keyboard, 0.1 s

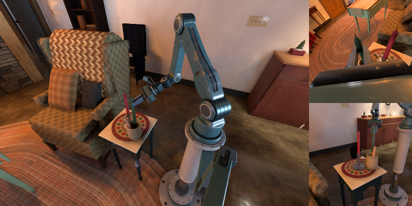R -120 448 548, -85 44 -30, -32 2 95, 16. Camera 1377, 0 63 77, 100 0 0

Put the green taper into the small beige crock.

> a2 f14 w3 k1 l1 x15
